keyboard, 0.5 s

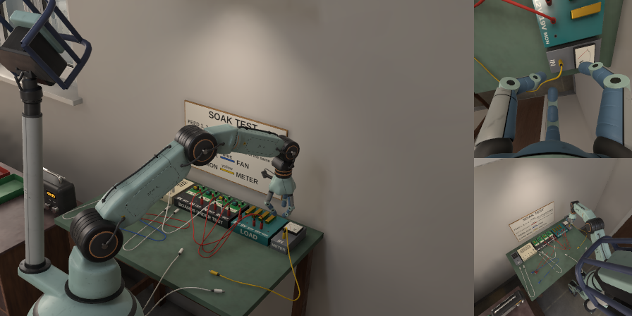R 186 967 1511, 1 100 1, 98 -1 20, 46, tips 0 -21 147, 46 27 147, -17 9 147. Base. Camera 1131, 1 45 89, 100 -3 0

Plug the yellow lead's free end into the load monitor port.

> a84 f2 s75 q28
